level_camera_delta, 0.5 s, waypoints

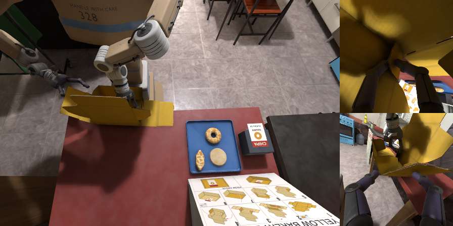R -421 725 399, 89 13 -43, -37 -33 -87, 77, tips 0 -49 146, 0 45 147. L -152 746 275, 18 81 -56, 71 28 64, 0, tips 0 3 142, 0 -9 147. Base. Camera 800, 4 93 37, 100 -5 0

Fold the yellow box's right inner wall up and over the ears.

R542484487473480509523t500493500i500515499 L498509501501495501500t500482490i500536477 B500500500
